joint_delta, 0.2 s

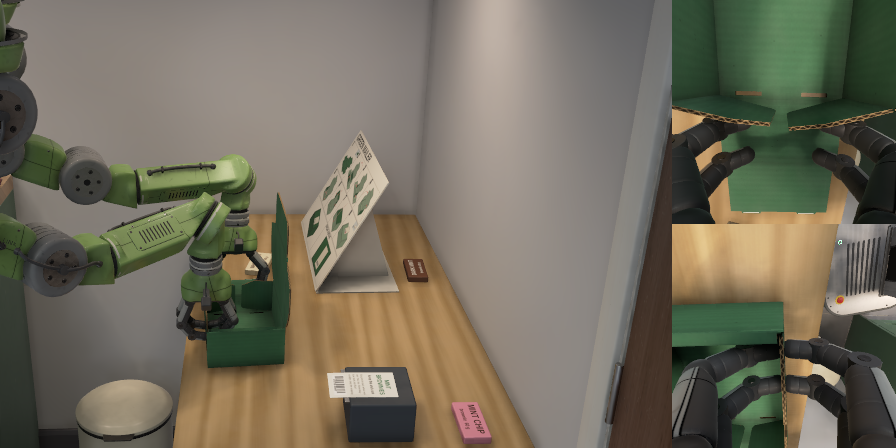R joints -27 -25 69 50 41 -111 -107, 423 4 47, 1 11 -99, -99 16 0, 0, tips 18 -7 130, 18 6 130, -18 7 130, -18 -8 131. L joints 5 -4 57 38 47 -114 24, 522 194 35, -3 -17 -99, -99 15 0, 56, tips 18 36 136, 18 -36 136, -18 -36 136, -18 36 136. Torso joints 772. Base. Camera 161 -1429 861, 31 87 -37, 95 -32 4

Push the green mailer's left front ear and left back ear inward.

R500498505498500501500500t500514489i500476481m500476481r500525481 L460481512511501505542501t500500500i500500500m500500499r500500499 T499 B500500500
